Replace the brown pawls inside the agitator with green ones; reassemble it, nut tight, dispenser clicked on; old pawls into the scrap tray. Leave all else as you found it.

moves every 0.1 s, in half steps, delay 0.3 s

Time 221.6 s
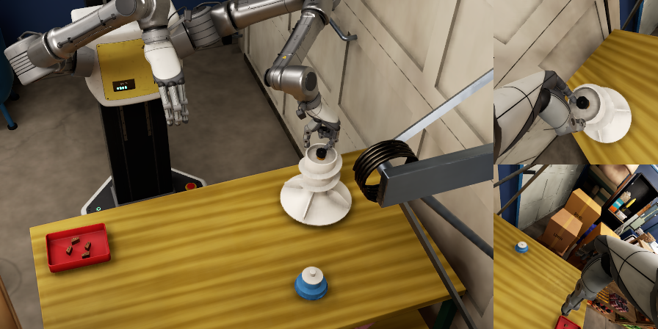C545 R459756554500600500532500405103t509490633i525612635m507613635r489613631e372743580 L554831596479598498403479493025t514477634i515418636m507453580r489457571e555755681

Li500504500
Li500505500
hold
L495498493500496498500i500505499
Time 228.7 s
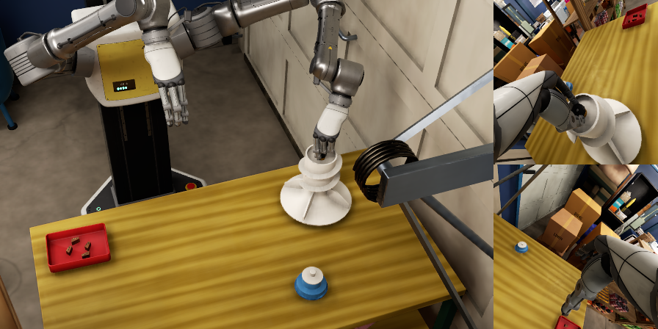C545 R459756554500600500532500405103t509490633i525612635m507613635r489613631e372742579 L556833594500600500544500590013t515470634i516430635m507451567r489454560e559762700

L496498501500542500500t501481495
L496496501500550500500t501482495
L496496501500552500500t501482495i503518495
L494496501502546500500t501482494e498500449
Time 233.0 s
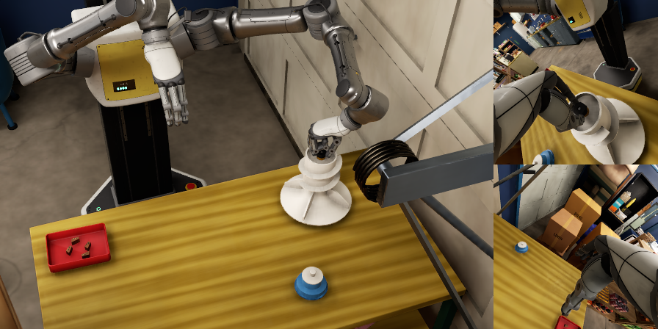C545 R459756554500600500532500405103t509490633i525612635m507613635r489613631e372742580 L556833593499600499599501485011t516468634i517430635m507451568r489454560e557768667

L500496510503506496500t500501500i500499500
hold
Lt500501500i501500500
hold
L499492504t499504500i500497500
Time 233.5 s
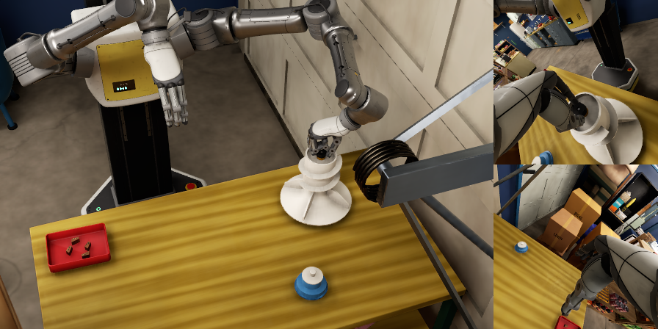C545 R459756553500600500532500405103t509490633i525612635m507613635r489613631e372742580 L556833594500600500598500483015t515470634i516427636m507451568r489454560e557767667

L498482502t499507499i500493499m500501505r500502505
L496470501t499506500m500502508r500503507
L496460501i500497500m500502508r500503507
L496462501m499500506r500501506
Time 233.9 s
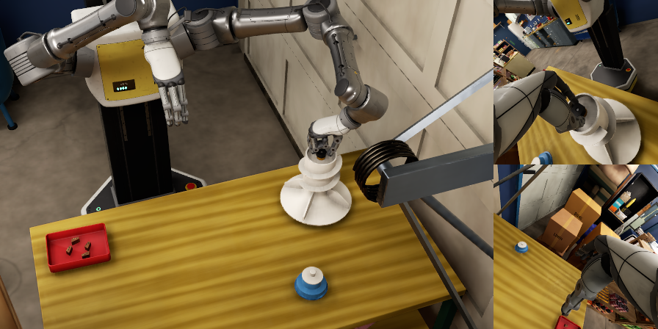C545 R459756554500600500532500405103t509490633i525612635m507613635r489613631e372742580 L557832594500600500598500483020t515474634i517424636m507452569r489454562e557767667

Lm499499504
hold
L498498502
Lm500500501r500500501
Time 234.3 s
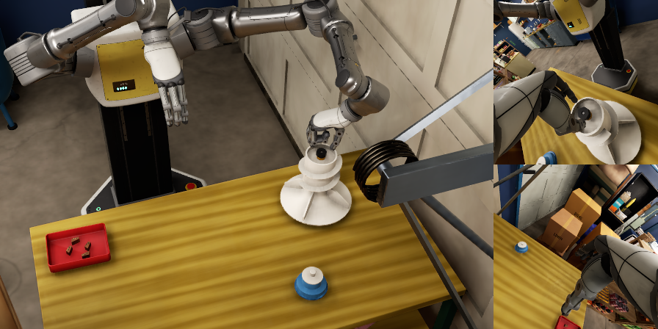C545 R459755554500600500532500405103t509490633i525612635m507613635r489613631e372742580 L556826594501600500598499482024t514477634i517420636m506453578r489457570e556765668

hold
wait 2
L497498504
hold
hold
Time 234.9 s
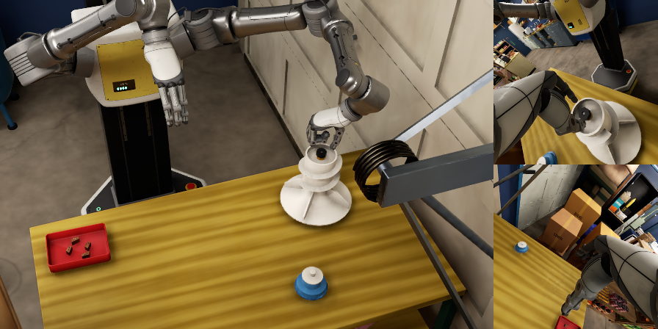C545 R459756554500600500532500405103t509490633i525612635m507613635r489613631e372742580 L557826594501600500598500482024t514477634i517420636m506453580r489457571e556765668

hold
Lt500501500i500499500m500500501
Lt499507501i501492501m500499508
Lt497518502i502484502m499491532
Lt496526500i505474500m498462550
Lt496525498m500439543
Li506485497m501454521
Lm502472502
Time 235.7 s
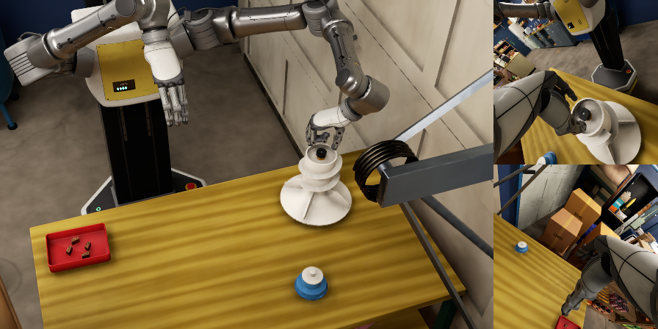C545 R459756554500600500532500405103t509490633i525612635m507613635r489613631e372742580 L557826594501600500598500482037t513485635i518411637m506453593r489457571e557765668

Lm501488499
Li501499500
Lt500499501i501501501m500501501
L495496493500492500500t501494501i500507501m500506500
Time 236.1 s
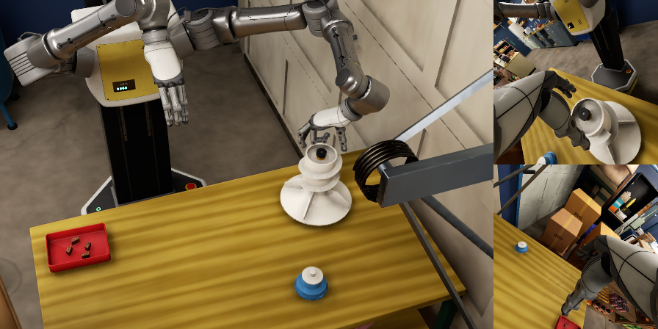C545 R459756554500600500532500405103t509490633i525612635m507613635r489613631e372742580 L557826594501600500598500482103t509510633i525388635m506393635r489457571e557765668

L494496478500480500500t501493501i500509501
L492500460500466500500t501492500i500505500m500505500e492500476
L489506443500454500500t501493500i500503499m500505500e489498471
L486512424500446500500t499502499i500499500m500501500e489506465
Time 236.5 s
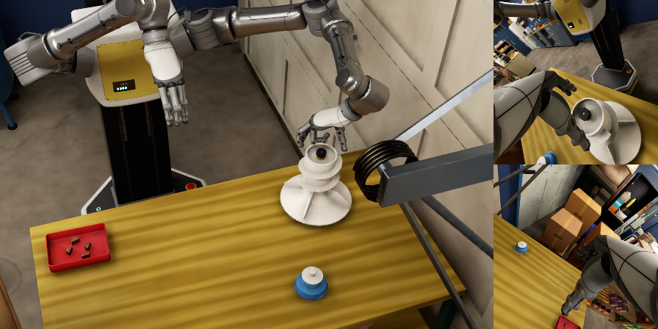C545 R459756554500600500532500405103t509490633i525612635m507613635r489613631e372742580 L556826594500600500599500484102t509509633i526390636m507391635r489457571e556765668

L487518410498442500500t499500500i500505500m500506500r500500499e492522460
L485524401498442500500t500500499i500503500m500502500r500499500e491528453
L483530399498442498500t500498500i500501500r500499500e491534451
L484532397498442498500t500490501i500503501m500504500r500500498e486530448
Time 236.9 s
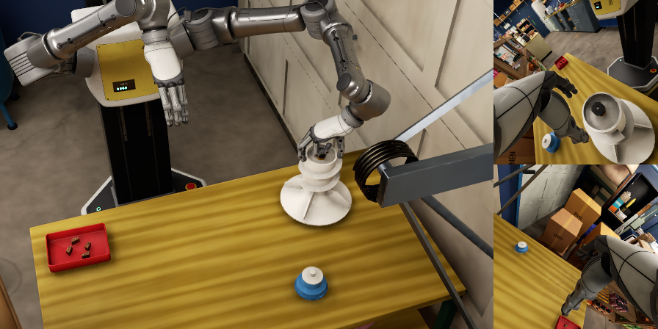C545 R459756554500600500532500405103t509490633i525612635m507613635r489613631e372742580 L554828580500600501598500519090t510502634i525396635m507397635r489457571e554766661

L484536397496442497500t500500499i500499500m500499500r500501500e480524445
L484538397496440499500t500499500i500501500m500501500e473514442
L485540399496440497500t500494500i500504500m500503500r500500499e467510439
L485542401496442497500t500501500i500499500m500498500r500500501e460512433
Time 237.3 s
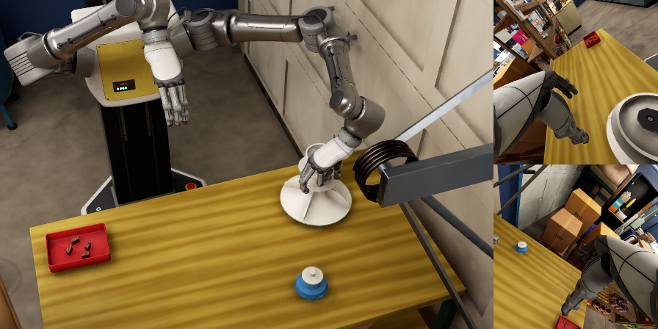C545 R459756554500600500532500405103t509490633i525612635m507613635r489613631e372742580 L552834562500600502585499552083t510499635i525399636m506400635r489456571e553771654

L485546401496442497500r500500501e453516428
L484548403496442497500e446518424
L485550409496442497500e438518421
L487552422496442497500e433516424
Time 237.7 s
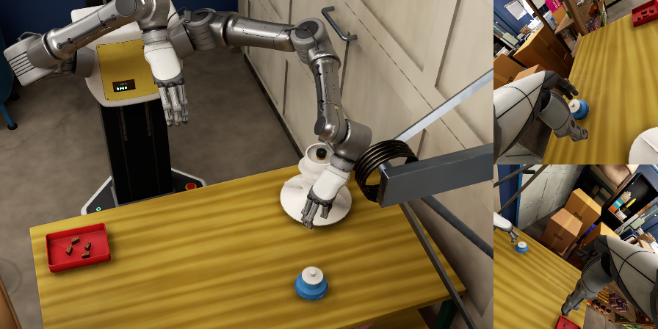C545 R459756554500600500532500405103t509490633i525612635m507613635r489613631e372742580 L549844538499600502553499585078t511495635i525401636m506401635r489457571e544773638

L488552436496446497500e430516429
L491544453497454495500e438516443
L494534470499462496500e453518458
L497520485498474498500e472516474
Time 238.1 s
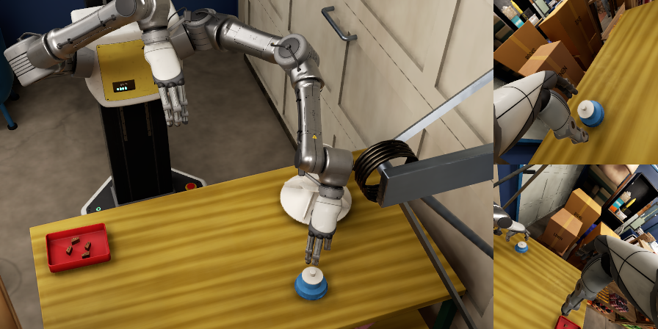C545 R459756553500600500532500405103t509490633i525612635m507613635r489613631e372742580 L547855521499600501515499599084t511498634i525399636m506398635r489457572e531776624

hold
hold
L497498504
Lt500501500i500499500m500501500
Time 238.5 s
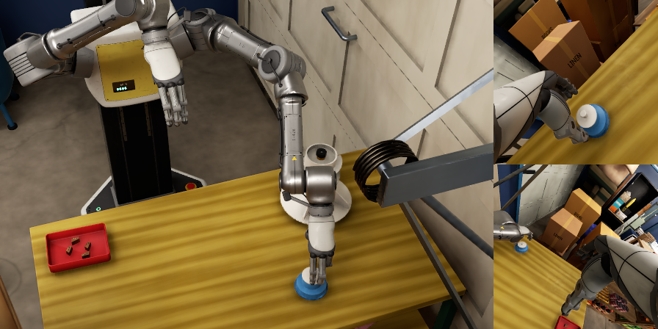C545 R459756554500600500532500405103t509490633i525612635m507613635r489613631e372742580 L546861515499600501491499600084t511498634i525399636m507398635r489457572e525777619

L497502504t500498500i500502500m500504500
L499508506498500498500t501497500i500503500m500505500
L499516506m500505500
L497524504t501497500i500503500m500505500
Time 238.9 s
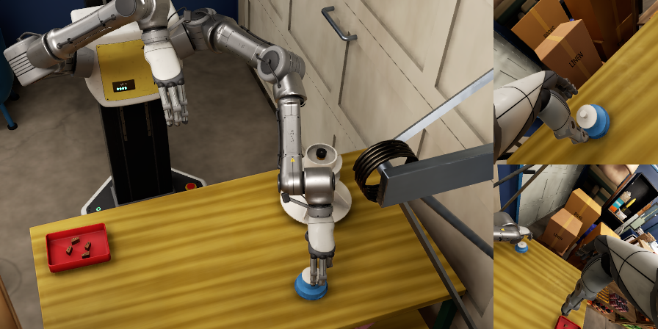C545 R459756554500600500532500405103t509490633i525612635m507613635r489613631e372742580 L546862515500600500491500600083t511499634i525399636m506400635r489457572e525777619

L497532504t501496500i500503500m500505500
L497538504i500503500m500505500
L497536504t501496500i500503500m500505500
L497534504t501496500i500503500m500505500
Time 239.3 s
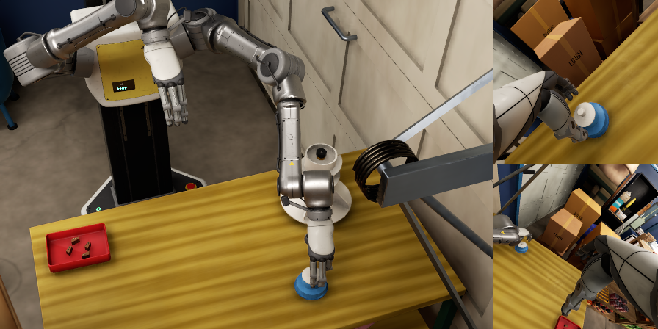C545 R459756554500600500532500405103t509490633i525612635m507613635r489613631e372742580 L546867515501600500491500600073t511494634i525403636m506407635r489457572e525779618

L498526502t501496500i500503500m500505500
L497518504t501496500i500504500m500505500
L495510503t501496500m500505500
Lt501496500i500504500m500505500
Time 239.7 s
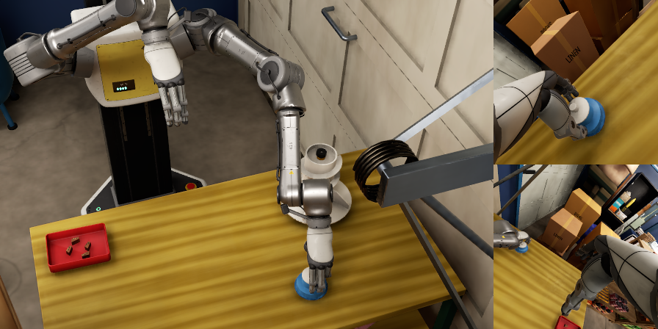C545 R459756554500600500532500405103t509490633i525612635m507613635r489613631e372742580 L547875515501600500491500600063t512489634i525407636m506413635r489457572e525785617

Lt501496500i500504500m500505500
Lt501496500i500504500m500505500
Lt500501500i500504500m500501500
Lt500501500i500505500
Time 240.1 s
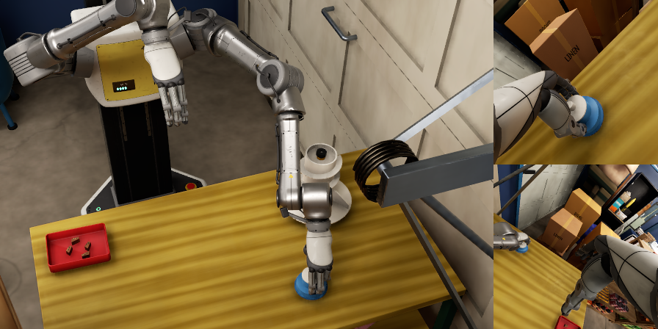C545 R459756554500600500532500405103t509490633i525612635m507613635r489613631e372742580 L546876515501600500491500600053t513485634i525411636m506419635r489457572e525786617

Li500505500m500499500
Li500506500
Li500506500
Li500506500
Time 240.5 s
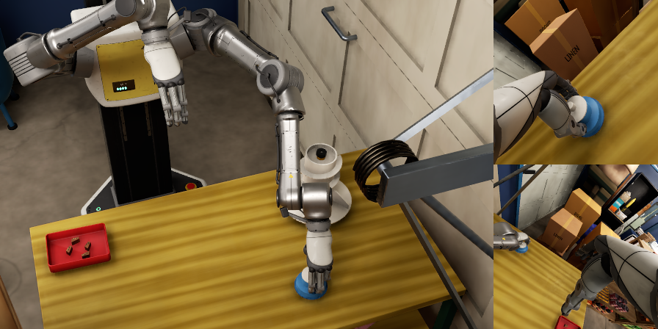C545 R459756554500600500532500405103t509490633i525612635m507613635r489613631e372742580 L546876515501600500491500600051t513486634i525417636m506419636r489457572e525786617

Lt501489499i500505499m500505499r500500499
Lt502472495i499511497m500512496r500500497
Lt504458488i498518494m500519493
Lt504457487i498521494m500519493r500500497
